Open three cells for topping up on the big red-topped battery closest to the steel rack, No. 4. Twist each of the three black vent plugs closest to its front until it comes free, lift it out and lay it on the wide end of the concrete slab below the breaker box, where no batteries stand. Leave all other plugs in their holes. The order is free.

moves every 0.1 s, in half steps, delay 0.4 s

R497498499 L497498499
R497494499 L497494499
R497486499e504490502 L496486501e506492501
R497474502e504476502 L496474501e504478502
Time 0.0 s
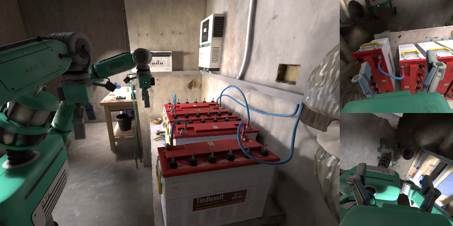C520 R436550353500600500524500403116e412527278 L467554432500600500476500597116e389531441

R497462502e504464502 L496462501e504464499
R496454501e502458503 L497454502e508462497
R497444499e502456506 L498444501e512464497
R497446499e502456506 L497446499e512464499
R497452502e502458503 L497454499e507462500
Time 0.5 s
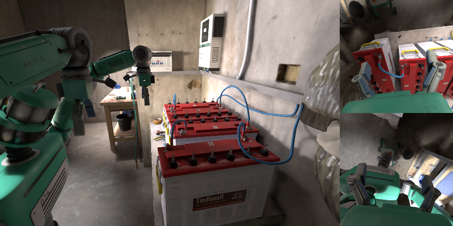C520 R436546353500600500524500403116e412525278 L467551432500600500476500597116e389529441

R496456501e502458503 L496456501e506460501
R496456501e504458502 L496454501e506462498
R497454499e504460502 L497454499e507462500
R497454499e504458502 L497454499e507462500
R498454501e502458503 L498456501e507462500
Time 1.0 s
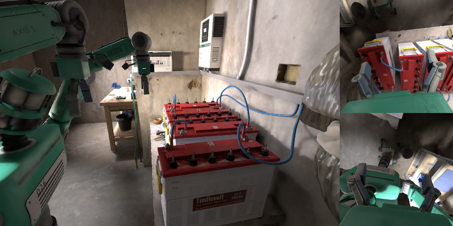C520 R436532353500600500524500403116e411511279 L467537432500600500476500597116e389516440

R497458502e504458502 L497458502e504460499
R496456501e504458502 L496456501e504460499
R497456499e504458502 L496454501e506460501
R497454499e504458502 L497454499e507462500
R497456499e504458502 L497456499e507460500
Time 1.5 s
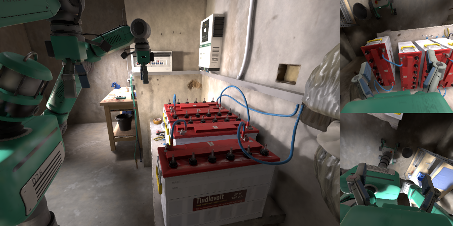C520 R436521353500600500524500403116e411500279 L467525432500600500476500597116e389505440

R497454499e504458502 L497456499e507460500
R496454501e504458502 L496454501e506460501
R496458501e504458502 L496460501e503460501
R497470502e506462498 L496470501e499460503
R498482501e506478498 L496482501e502476503
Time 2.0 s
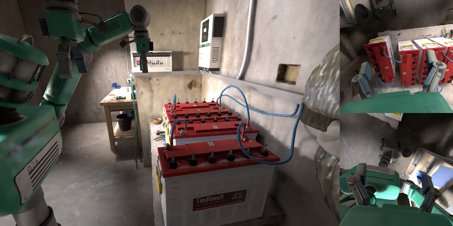C520 R436509353500600500524500403116e411488279 L467514432500600500476500597116e389493440

Le506494501
hold
L498496501
hold
hold
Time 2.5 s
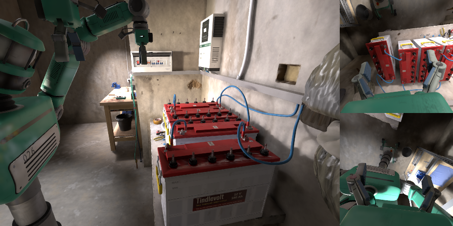C520 R436503353500600500524500403116e412480278 L467508432500600500476500597116e388484441

B501502498
B505509491
B511520479
B517532467
B523542458
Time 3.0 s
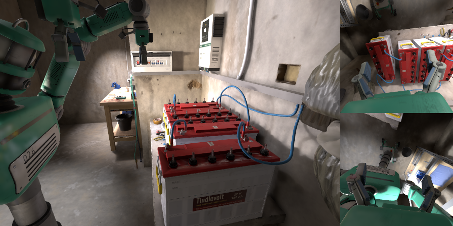C520 R436503353500600500523500403116e412481278 L468508432500600500477500597116e389485441

B527549451
B531554445
B532556442
B533556441
B532552443
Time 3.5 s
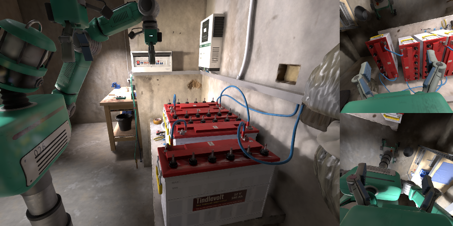C520 R439503358500600500513500401116e408480288 L479507434500600501487499599116e399485452

B529548447
B524542455
B520535464
B514525475
B507514486
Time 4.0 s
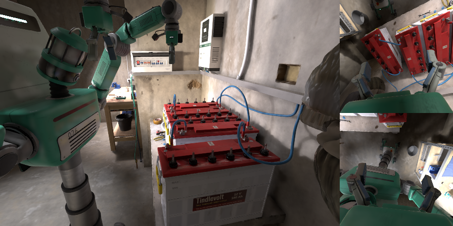C520 R449503377500600500490500400116e401481313 L505508441500600500510500600116e433485474

hold
hold
hold
hold
hold
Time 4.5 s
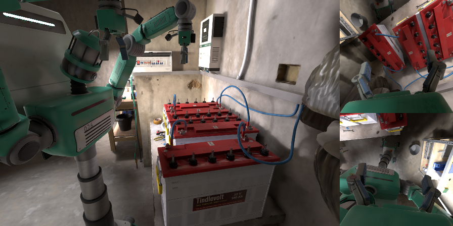C520 R454503382499600499482499402116e400481321 L514508441500600500518500598116e445485479

R501498512
hold
hold
hold
hold
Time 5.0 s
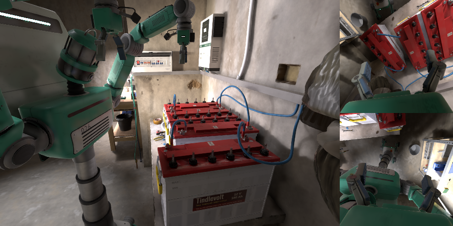C520 R453503379500600500482500402116e400481322 L514508439500600500518500598116e445485479

R498512479 L497498499500546500460
R500526457 L497498499500592500460
R501538434 L497498499500612500460
R503544423 L497498499500612500460
R503548418e492536428 L497496499500612500460
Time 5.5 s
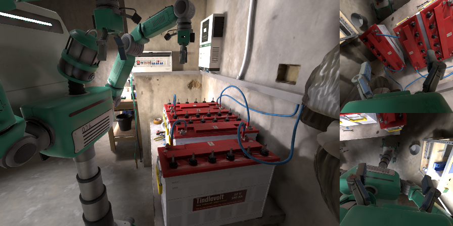C520 R453503380500600500482500402116e400481322 L514508440500600500521500598116e445485480

R502550417e492540428 L496496501500614500468
R503550418e490542432 L496498501500614500500
R503550418e488542436 L497498502500614500500
R504550420e488544440 L497498502500612500500
R502548421e486546444 L497500502500606500500
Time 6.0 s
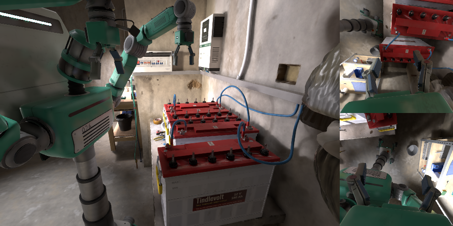C520 R454516359500600500482500402116e396489303 L514508440500600500597500524067e450487485

R502550421e486550447 L494514492500578500500
R503548423e486548451 L490528478498546501500
R502540436e489542459 L487544463498532501500
R501530451 L486552454499534498500
R500514476 L485558450499538498500
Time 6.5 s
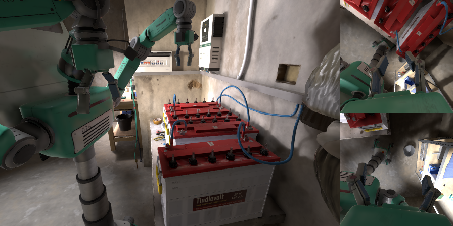C520 R455531337500600501482500402116e392501286 L513509438500600501577500436044e454489488

R498502494 L485556450500538500500
L484554448498538501500
L486552447498538501500
L485550445500538500500
L484550444499538498500
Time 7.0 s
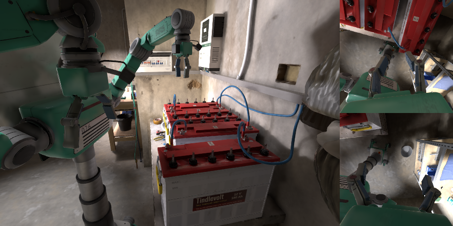C520 R456538325500600500482500402116e389508280 L510523425500600501552500414044e456491488

L482550442497540499500e524526464
L482548442498540501500e526532460
L485550442500538500500
L485550442499538498500
L484550444499538498500
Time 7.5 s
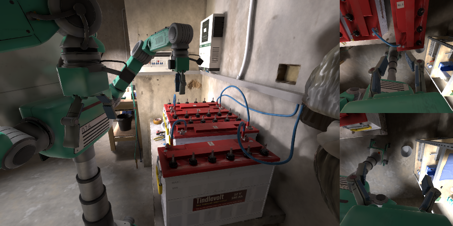C520 R456538325500600500482500402116e389508280 L507537410500600500518500402044e460495481

L483552446498538501500
L485554450498538501500
L487558453500538500500
L487562456499538498500
L486566458497540499500
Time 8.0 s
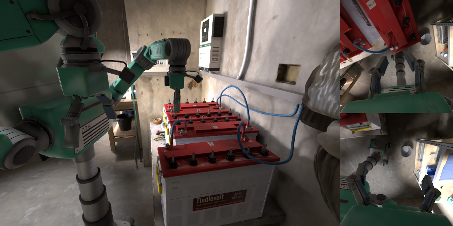C520 R456538325500600500482500402116e389508280 L503551394500600500483500402044e465503470

L488568465500540500500
L490568471500538500500
L492562477499532498500
L492552481497528499500e517540479
L494534487499520498500
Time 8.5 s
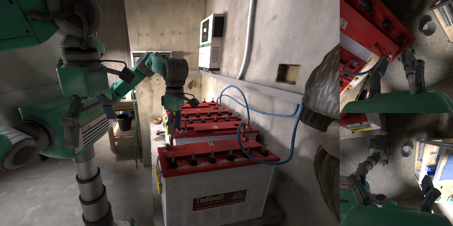C520 R456538325500600500482500402116e389508280 L501567382500600500452500412044e468510462

L497522495500512500500
L497510499500506500500
hold
L497498502
hold
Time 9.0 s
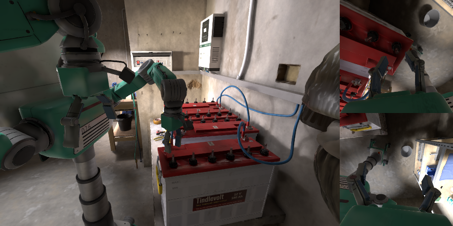C520 R456538326500600500482500402116e389508280 L499581376500600500431500427044e471518457

hold
hold
R498496504 L498496504
R497494507 L497494507
R496494508 L496494508
R497494507 L496494508
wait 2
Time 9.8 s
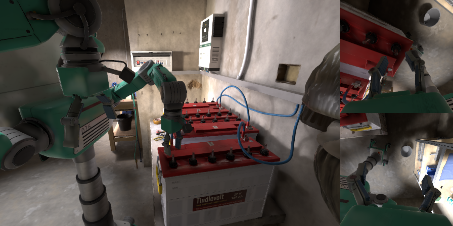C520 R456538326500600500482500402116e389508280 L499582376500600500430500428044e471519456

hold
L500536500
L500570500
L500574500500502500500
L499554503
L498534504
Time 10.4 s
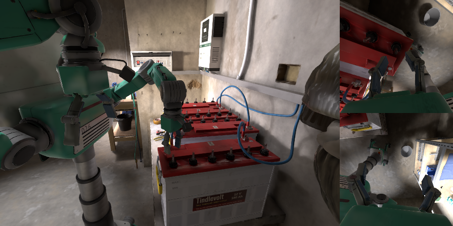C520 R456538326500600500482500402116e389507280 L499582376500600500430500428044e472520457

L497518502
L497506502
hold
hold
L498496504498500501460
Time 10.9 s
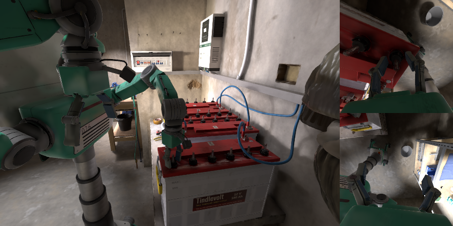C520 R456538326500600500482500402116e389507280 L499598376500600500430500429044e474525455

L498496504498500501460
L498496504500500500460
hold
L497498502499500498465
hold
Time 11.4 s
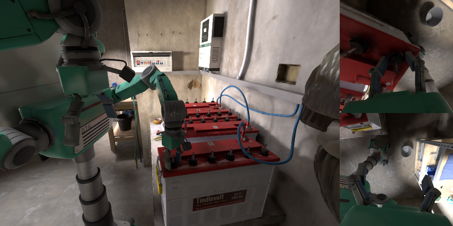C520 R456538326500600500482500402116e389507280 L499599376499600500430499429044e474525456

L497498502500494500500
L497498502500466500500
L497496502500434500500e491496487
L497496502500406500500
L497496502500392500500
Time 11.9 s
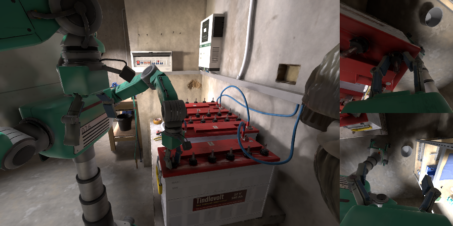C520 R456538326500600500482500402116e389507280 L499599376500600500430499429033e474525456

L497496502500386500500
L497496502500386500500e481488479
L497496502500386500500
L497496502500386500500
L497496502500388500500
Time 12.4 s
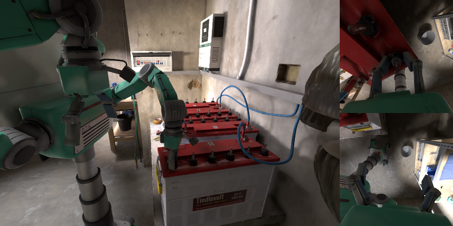C520 R456538326500600500482500402116e389507280 L499599376500600499495499400033e470520453

L497496502500386500500e488498482
L497496502500386500500e502508492
L498496501500386500500e504510495
L498496501500388500500e503508493
L497496502500388500500e504510495
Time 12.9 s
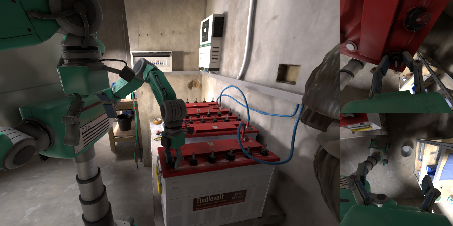C520 R456538326500600500482500402116e389507280 L499598376500600500583499445033e464515449

L497496502500386500500e500508493
L498496501500386500500e499508491
L497496502500386500500e503508493
L497496502500386500500e505510497
L498496501500386500500e502510496
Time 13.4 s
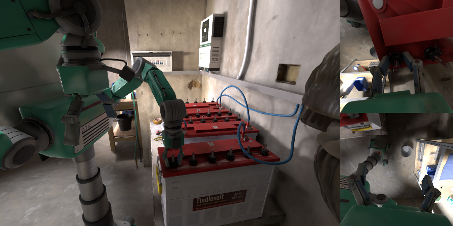C520 R456538326500600500482500402116e389507280 L499598376501600500594499534033e464515449

L497496502500386500500e501508494
L497496502500386500500e502508496
L497496502500386500500e498506494
L497496502499386498500e500506493
L497496502499386498500e502506496
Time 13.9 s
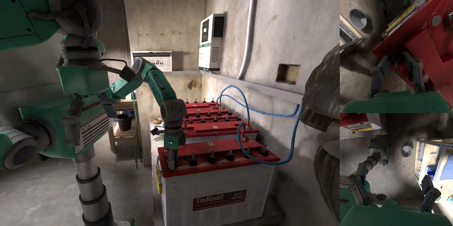C520 R456538326500600500482500402116e389507280 L499598376500600501508499600033e464516448

L497496502500386500500e499506491
L498494504500394500500e498504494
L498482504500432500500
L498468504
L499450503
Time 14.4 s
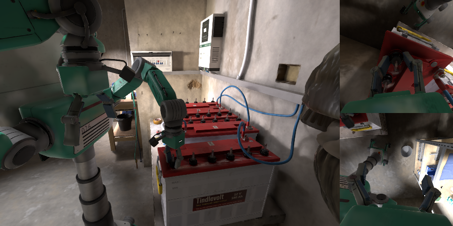C520 R456538326500600500482500402116e389507280 L499598376500600500424500565033e464515448

L499434503
L498420504500512500500e494488506
L496410505500524500500e496488508
L498406508500532500500e494490506
L497406514500534500500e493488507
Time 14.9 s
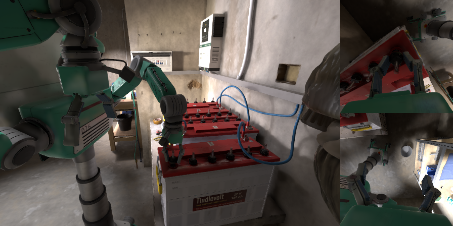C520 R456538326500600500482500402116e389507280 L499592376500600500402499520033e462513449

L496408522500532500500e493484514
L494412533500532500500
L493418546500532500500
L491426554500532500500
L490440553500528500500
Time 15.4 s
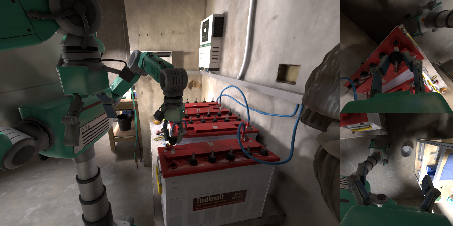C520 R456538326500600500482500402116e389507280 L499567377500600500410500543033e459505454

L493456546501522502500
L495478528
hold
hold
hold
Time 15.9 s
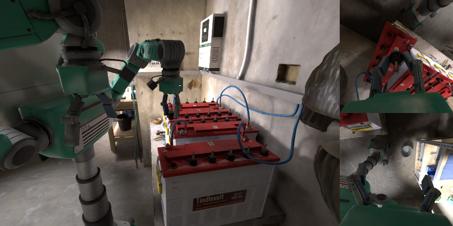C520 R456538326500600500482500402116e390507280 L498549389500600500425500566033e457497465

hold
L498496504
B500504502
B501512507
B501524514
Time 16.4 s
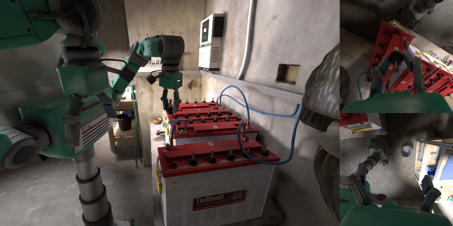C520 R456538326500600500482500402116e389507280 L497547390499600500426499568033e457497466

R501494516 B502536521
R501492523497500499500 B502548528
B502556534
B502562538
B502564540
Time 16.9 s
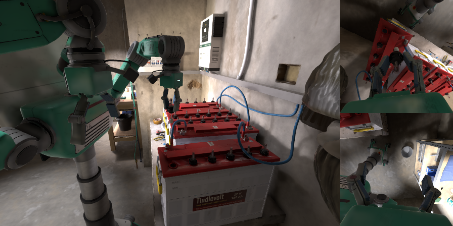C520 R460538332500600501485501401116e397506290 L499547397500600502425499566033e457496479

B502565540
B501563539
L494498487502502499500 B501559537
B501553534
B502544528
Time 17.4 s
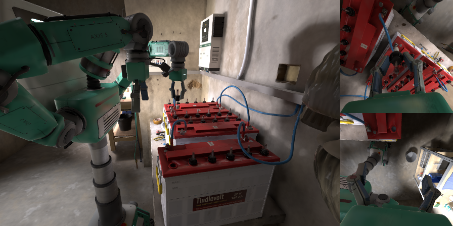C520 R477537378500600499498499400116e421506326 L508547449499600500416500555033e455496521

B502534522
L497498492 B501522514
B500510506
hold
hold
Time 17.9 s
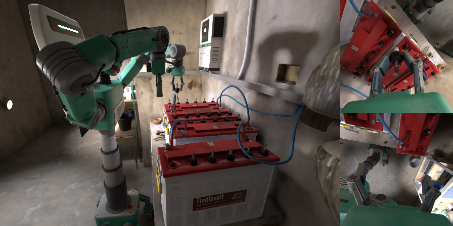C520 R486537415500600499510499400116e434508351 L509547488500600500411500546033e449497548

hold
hold
hold
hold
hold
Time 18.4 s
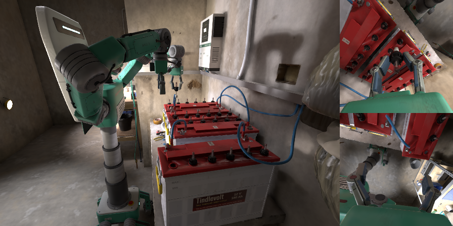C520 R487538422500600500512500401116e437509357 L508547495500600500410500544033e447497553

hold
hold
hold
R497498499 L498498526500506500500 B500500500
L499500559500512500500
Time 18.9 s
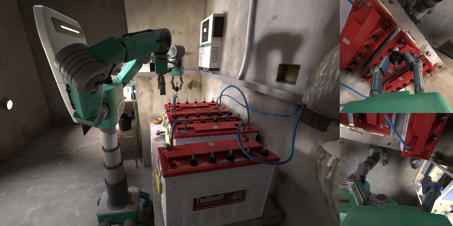C520 R487537422500600500512500401116e438507359 L508547496500600500410500544033e447496556

L499498595499518498500
L499500612499522498500e495496585
L500500618500526500500e497504589
L501502615501528502500e496510583
L501500613501530502500e494512577
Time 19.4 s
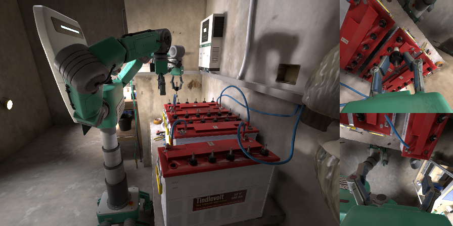C520 R488538421500600500512500401116e438507359 L509547503500600500413500549033e446495565

L502500610502532499500e491516576
L502500610502532499500e490518574
L499502609501534502500e488522571
L500506611501536502500e488526571
L501510613500536500500e487530569
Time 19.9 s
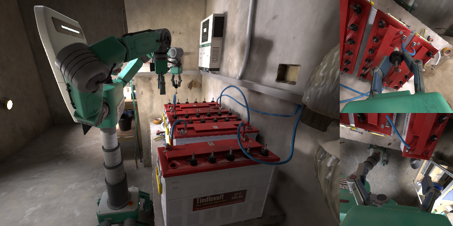C520 R488538423500600500512500401116e438507358 L510548534500600500428500569033e442496590

L503514611502536499500e486532565
L501518608502538499500e487536559
L501524605500540500500e488538557
L503530604500538500500e490540553
L503534601501538502500e492540549
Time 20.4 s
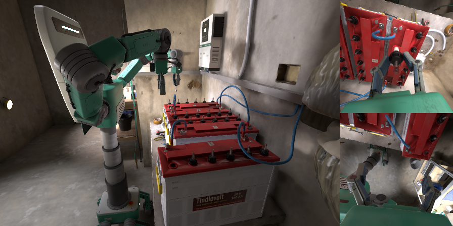C520 R488538422500600500512500401116e437508358 L511550563500600499453501588033e438503610

L503538597501538502500e493540543
L502542593501538504500e497540536
L502546588502538506500e503540529
L502550585503538508500e507538522
L503552583503538508500e511538517
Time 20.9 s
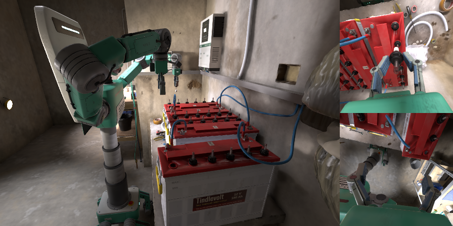C520 R488537422500600500512500401116e437508358 L512559590499600499487501599033e434513624

L503554580501536509500
L503556580502536511500
L503558580505538511500
L502560578507538510500
L502564574507536510500
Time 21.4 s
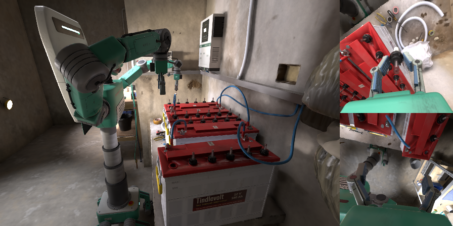C520 R488538423500600500512500401116e437508358 L514572613493600501522500598033e434523631

L501568569508536509500e522542504
L502574567508538509500
L502580564508536509500
L502586557510536508500
L500592550510536508500
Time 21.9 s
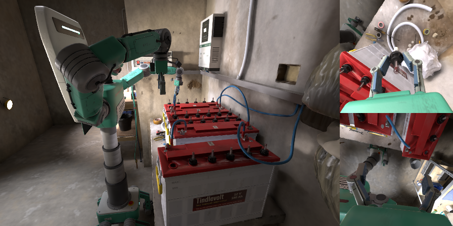C520 R487537423500600500512500401116e437508358 L515589634484598509553501585033e439532633

L500596543512536507500e521550498
L499598534512534507500e522554497
L499602527512532507500
L499604520511530505500
L499606513512530504500
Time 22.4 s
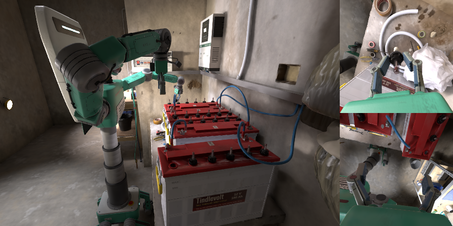C520 R488538423500600500512500401116e437508358 L516613650481595522577501563033e443543633

L498606508511528502500e520554487
L498606504511526502500e522564485
L496604505508522502507
L498596504506516501500
L498588504504508499500
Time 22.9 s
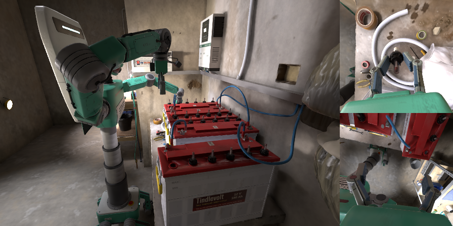C520 R488537423500600500512500401116e437508358 L516642657483591538592501539033e449556631

L497570502
L497556502
L498536501
L496526498
L499516488
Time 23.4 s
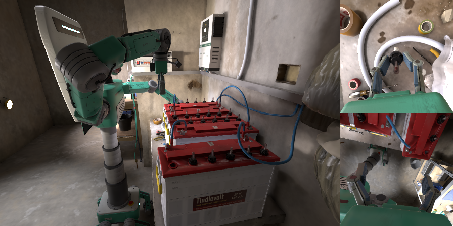C520 R488538423500600500512500401116e437507358 L516668659488588545597501525034e454572625

L502514482
L504516478
L504522478
L504528481
L501528487
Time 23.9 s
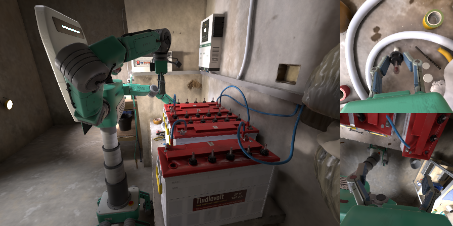C520 R487537423500600500512500401116e437507358 L516677658488588545597500525034e456578621

L500524490e503534483
L499518491
L497512495
hold
hold
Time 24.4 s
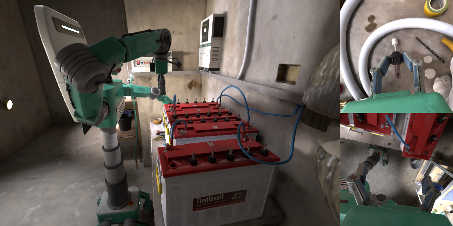C520 R488538422500600500512500401116e437508358 L518684653488588545597500525034e457584617

hold
L497498499500500500510
hold
hold
hold
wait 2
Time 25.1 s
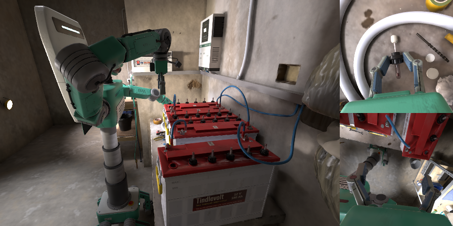C520 R487538422500600500512500401116e437508358 L518686652488588545597500526034e458586616

L497490499
L497472499
L497448499
L497418499499508498500
L497396499497514499500e475416548
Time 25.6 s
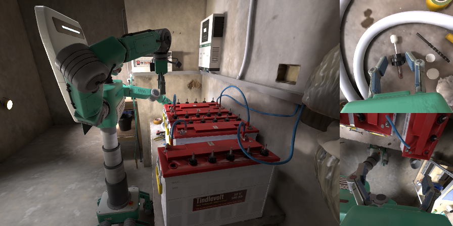C520 R488538423500600500512500401116e437508358 L518686652488588545597500525044e458586616

L497386499494518499500
L497386499493522500500
L498386501491526501500
L499386498490526500500e454438539
L499388498490528500500
